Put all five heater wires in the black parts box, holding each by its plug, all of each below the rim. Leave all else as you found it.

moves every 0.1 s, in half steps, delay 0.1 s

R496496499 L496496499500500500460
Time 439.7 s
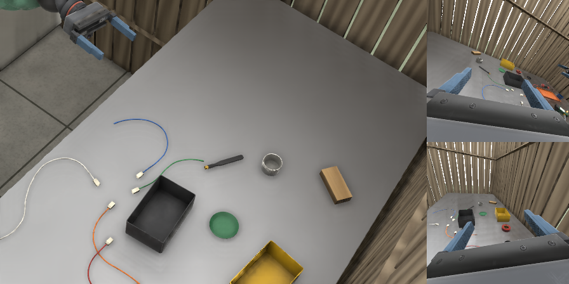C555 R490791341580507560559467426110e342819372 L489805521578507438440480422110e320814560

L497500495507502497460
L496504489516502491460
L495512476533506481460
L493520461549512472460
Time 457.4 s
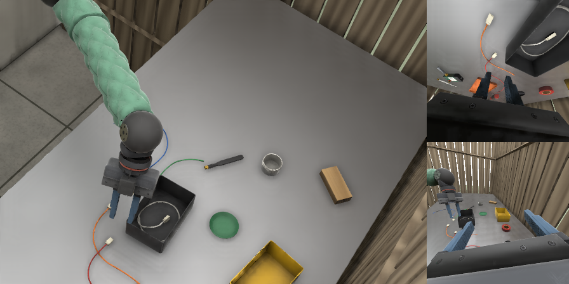C555 R490791341580507560559467426110e341819372 L498829417482587455594501465030e450789553

L481542494498544500500
L486550497500528498500
L492542498500514498500
L494526499
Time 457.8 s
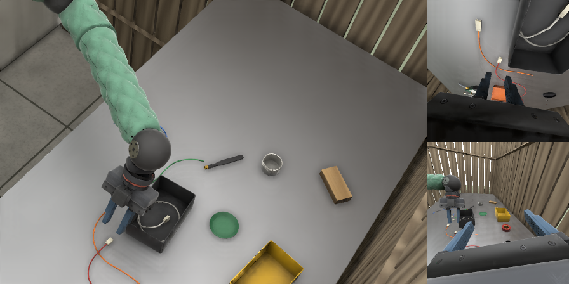C555 R490791341580507560559467426110e341819372 L495837416471587460581500441030e451790550

L498510501
hold
hold
hold
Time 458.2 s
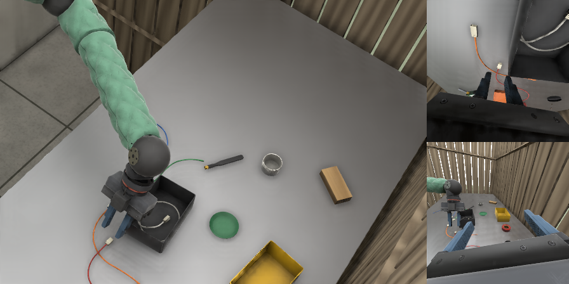C555 R490791341580507560559467426110e341819372 L495841416471587461580500439030e450791549

L494508492
L489522487
L485536484
L487542487
L492534492
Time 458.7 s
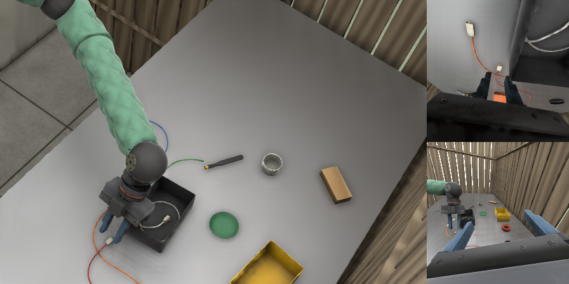C555 R490791341580507560559467426110e341819372 L493845414470587461580500439030e449793547

L495520497500500500470
L498506500
hold
L498496500
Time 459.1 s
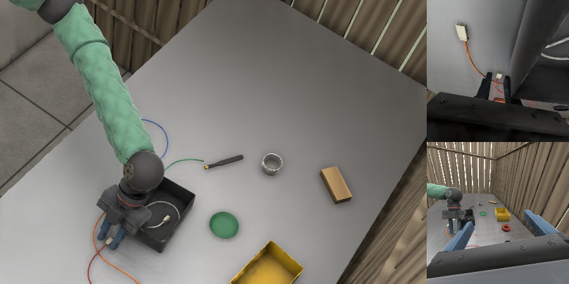C555 R490791341580507560559467426110e341819372 L493851413470587461580500439015e448795545

hold
hold
hold
L498488500
L496476501500498500500
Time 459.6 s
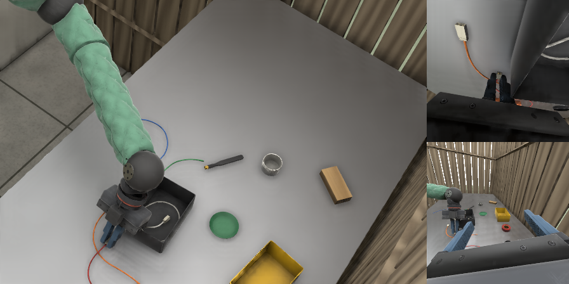C555 R490791341580507560559467426110e341819372 L493851413470587461580500439009e448795545

L496456499500494500500
L496438499498488501500
L497422497495478503500
L496412501491466504500
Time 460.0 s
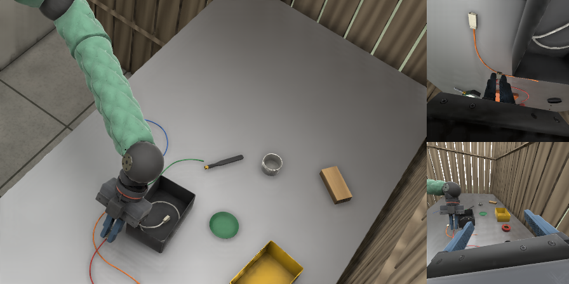C555 R490791341580507560559467426110e341819372 L492839412473586457585500447009e449792549

L494402507488456506500
L489396514487450505500e474500543
L484386523487448505500e470500549
L483378529487448503500e472494551
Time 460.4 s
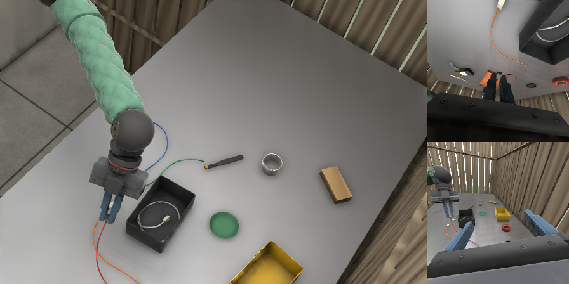C555 R490791341580507560559467426110e341819372 L491822414485582445596500473009e446791556

L488374532485448501500e475492546
L495374530485448501500e475496535
L507380524486448499500e482506516
L514382518486446497500e488512497
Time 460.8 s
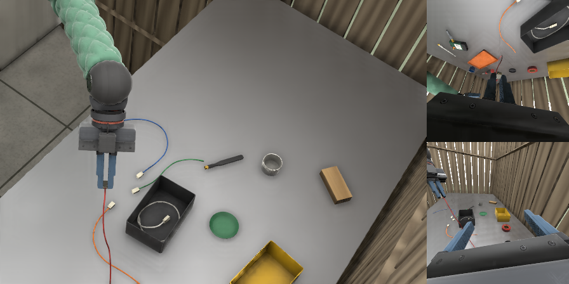C555 R490791341580507560559467426110e341819372 L490796421507576435599500510009e440789567

L517384516486446497500e494518482
L516382520487448495500e498520473
L522382538487448493500e502516476
L529390552488448491500
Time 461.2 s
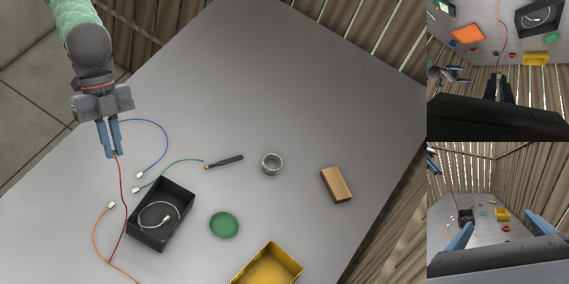C555 R490791341580507560559467426110e341819372 L495770427537568437586500551009e437792565

L538408558490452491500
L546430552492458492500
L540458532496470493500
L530476513497480495500
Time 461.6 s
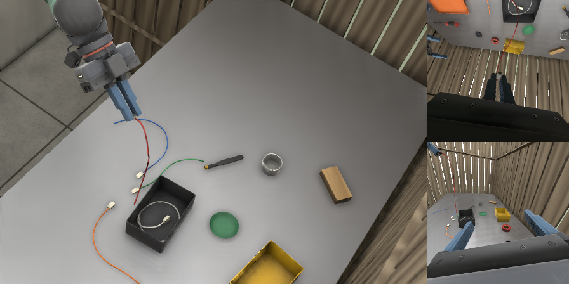C555 R490791342580507560559467426110e341819372 L503755437557562447568500573009e438793563

L514490501
hold
hold
hold
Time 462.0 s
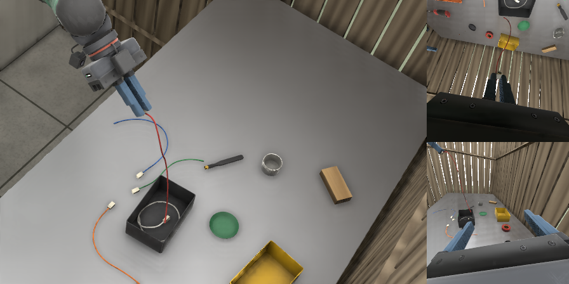C555 R490791341580507560559467426110e341819372 L506754437560561449565500576009e439793562

hold
hold
hold
hold
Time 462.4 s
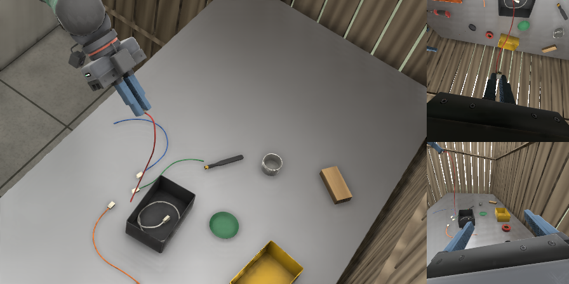C555 R490791341580507560559467426110e341819372 L506754437560561449565500576009e439793562

hold
hold
hold
hold
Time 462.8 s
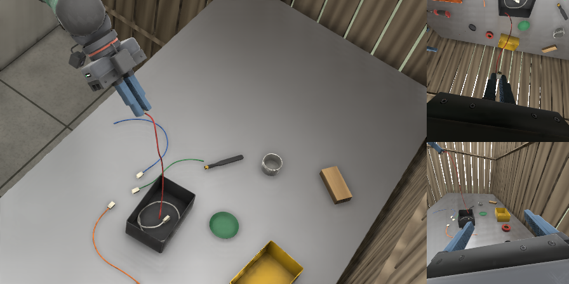C555 R490791341580507560559467426110e341819372 L506754437560561448565500576009e439793562

hold
hold
hold
hold
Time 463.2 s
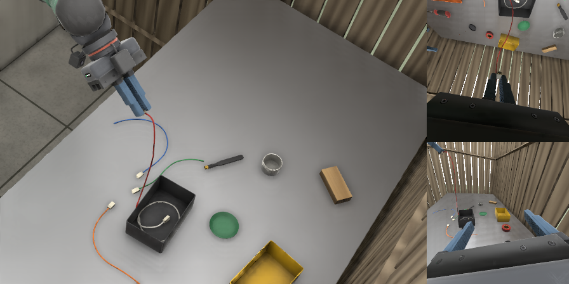C555 R490791341580507560559467426110e341819372 L506754437560562449565500576009e439793562

hold
hold
hold
hold
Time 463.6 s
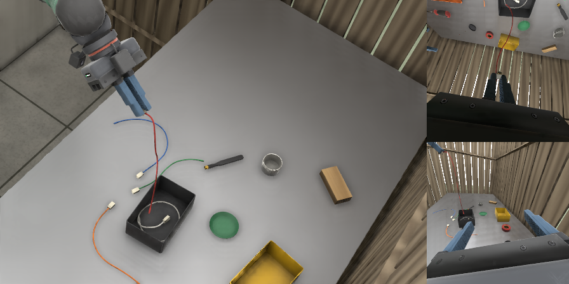C555 R490791341580507560559467426110e341819372 L506754437560561448565500576009e439793562

hold
hold
hold
hold
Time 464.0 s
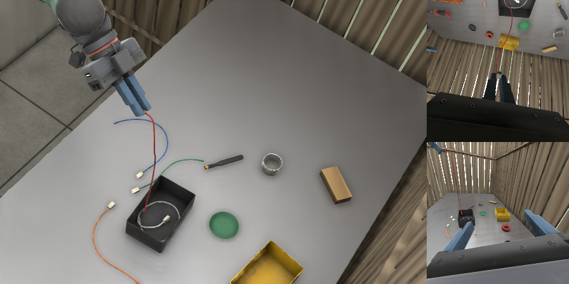C555 R490791341580507560559467426110e341819372 L506754437560562449565500576009e439793562

hold
hold
hold
hold
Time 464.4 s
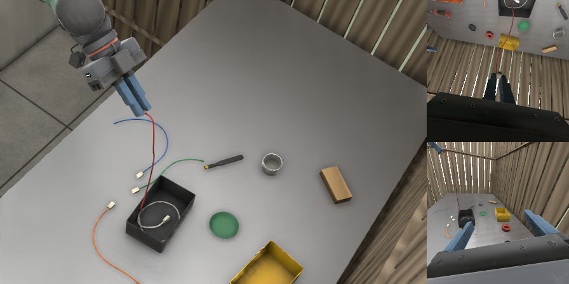C555 R490791341580507560559467426110e341819372 L506754437560562448565500576009e439793562

hold
hold
hold
hold
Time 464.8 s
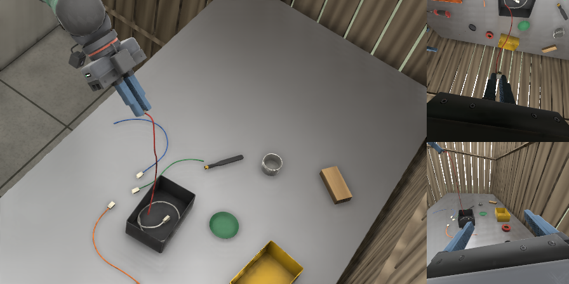C555 R490791341580507560559467426110e341819372 L506754437560562449565500576009e439793562

hold
hold
hold
hold
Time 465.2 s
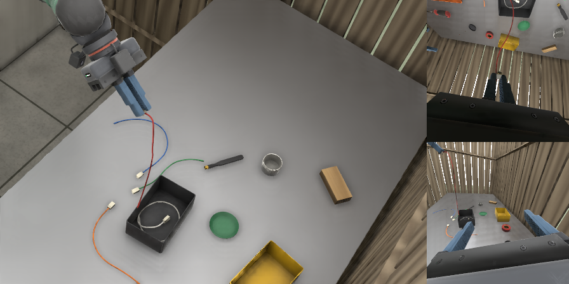C555 R490791341580507560559467426110e341819372 L506754437560562448565500576009e439793562

hold
hold
hold
hold
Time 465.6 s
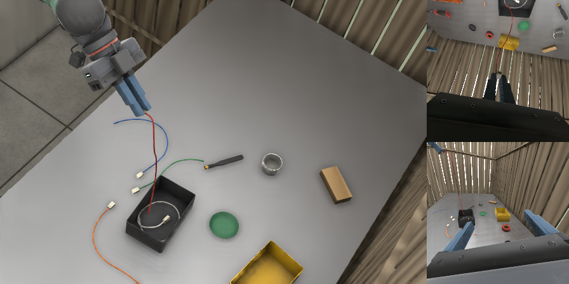C555 R490791341580507560559467426110e341819372 L506754437560562448565500576009e439793562

hold
hold
hold
hold
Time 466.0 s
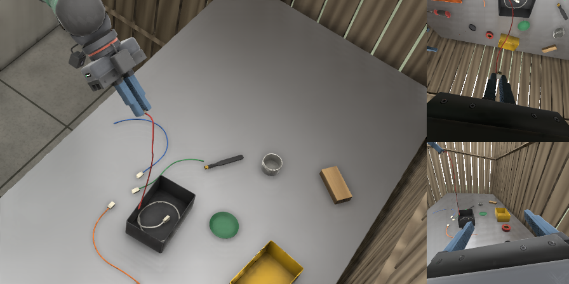C555 R490791341580507560559467426110e341819372 L506754437560562448565500576009e439793562

L496508493502504499500
L495524487503510497500
L496552481505518495500
L498574481505522495500
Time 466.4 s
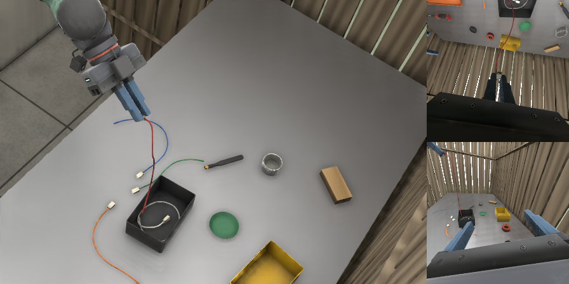C555 R490791341580507560559467426110e341819372 L506760435557562446570497571009e437794564

L502588492502520499500
L504592507500512502500
L505598513499504504500
L504602511499498506500
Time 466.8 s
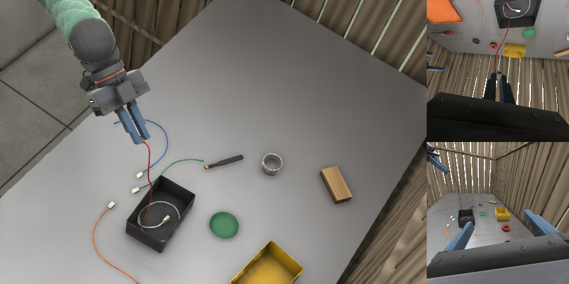C555 R490791341580507560559467426110e341819372 L507777435552562441577497564009e431795570

L501604504498492508500e447540490
L500610498498490510500e447546480
L501608494499496512500e465532482
L506606491501506513500
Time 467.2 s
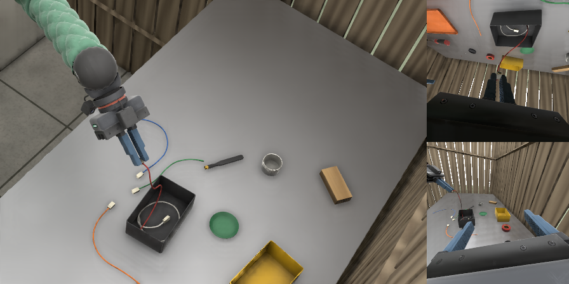C555 R490791341580507560559467426110e341819372 L508802435550565443574503567009e418803570

L510604490505516513500
L512598491509522514500
L515582489511526515500
L517566488509524514500
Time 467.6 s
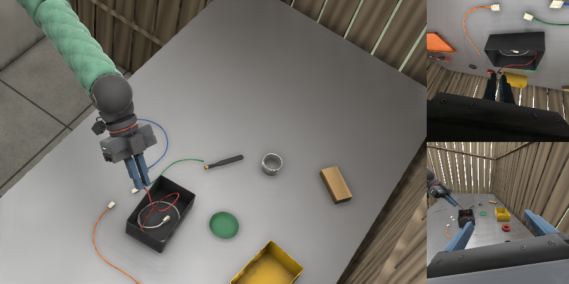C555 R490791341580507560559467426110e342819372 L510821433537571441580507559009e420801570

L519554488509522514500
L520546486509520512500
L521542480509518506500
L524546477508516502500
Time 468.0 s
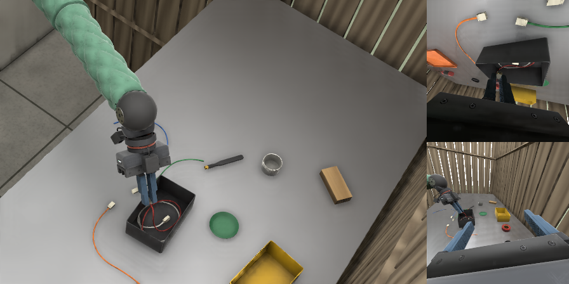C555 R490791341580507560559467426110e341819372 L515833430521578441588512546009e431796568

L522548474511516498500
L519548478515516497500
L508540485520514501500
L497530493526514504500
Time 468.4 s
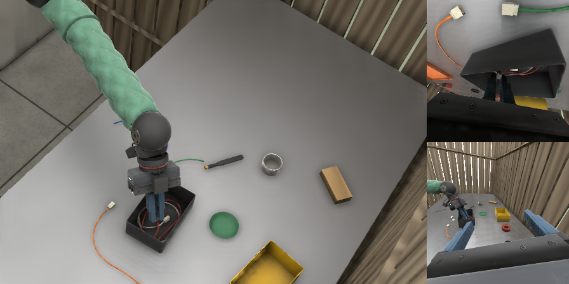C555 R490791341580507560559467426110e341819372 L520844426515583446593508537009e437796559

L492518498523512505500
L491508502518508504500
hold
L498496501504500501500
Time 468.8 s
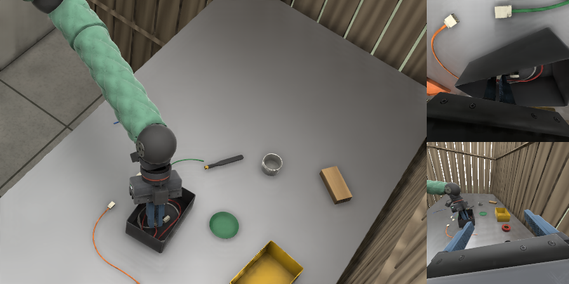C555 R490791341580507560559467426110e341819372 L519848425508590457595506531009e444794554

hold
hold
hold
L496496499500500500513
hold
